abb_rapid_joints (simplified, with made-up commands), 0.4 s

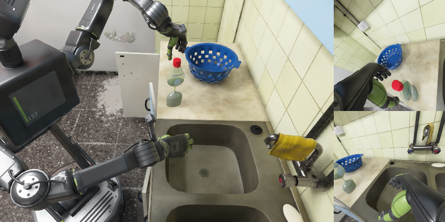R joints 78 0 -78 61 -75 45 -159, 497 223 142, -48 54 -70, 75 66 0, 82, tips 15 -2 124, 21 95 125, 4 95 125, -12 96 122, -28 97 106. L joints 15 127 -4 117 -88 94 -77, 319 497 297, -1 1 -100, -11 -99 -1, 62, tips 15 -9 125, 21 -85 125, 4 -86 125, -12 -85 122, -27 -84 111. Torso joints 364. Camera 774 -253 837, -38 59 -71, 82 57 3
T_ROB_R: MoveAbsJ [77.7,0.5,-78.3,61.5,-75.2,45.2,-158.5], v10, fine, tool0;
T_ROB_R: g_MoveTo 81.8;
T_ROB_R: Set_thumb [14.9,-1.6,124.4];
T_ROB_R: Set_index [21.0,95.1,125.3];
T_ROB_R: Set_middle [4.0,95.2,125.4];
T_ROB_R: Set_ring [-12.5,96.1,121.7];
T_ROB_R: Set_little [-28.2,96.7,106.3];
T_ROB_L: MoveAbsJ [15.1,127.4,-4.2,117.2,-88.3,93.8,-77.2], v10, fine, tool0;
T_ROB_L: g_MoveTo 62.2;
T_ROB_L: Set_thumb [15.2,-8.5,124.6];
T_ROB_L: Set_index [21.0,-85.3,125.4];
T_ROB_L: Set_middle [4.1,-86.1,125.3];
T_ROB_L: Set_ring [-12.4,-84.9,121.7];
T_ROB_L: Set_little [-27.0,-83.8,110.7];
Set_torso [364.0];

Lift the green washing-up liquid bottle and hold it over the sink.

T_ROB_R: MoveAbsJ [77.7,0.5,-78.3,61.6,-75.2,45.2,-158.4], v10, fine, tool0;
T_ROB_R: g_MoveTo 82.3;
T_ROB_R: Set_thumb [15.0,-1.9,124.4];
T_ROB_R: Set_index [21.0,95.6,125.2];
T_ROB_R: Set_middle [4.0,95.4,125.4];
T_ROB_R: Set_ring [-12.5,95.9,121.7];
T_ROB_R: Set_little [-28.2,96.8,106.6];
T_ROB_L: MoveAbsJ [13.3,124.8,-7.3,120.2,-92.5,91.0,-73.0], v100, fine, tool0;
T_ROB_L: g_MoveTo 32.5;
T_ROB_L: Set_thumb [15.2,-22.2,124.6];
T_ROB_L: Set_index [21.0,-68.1,125.4];
T_ROB_L: Set_middle [4.1,-69.0,125.4];
T_ROB_L: Set_ring [-12.4,-68.8,121.7];
T_ROB_L: Set_little [-28.0,-78.9,109.7];
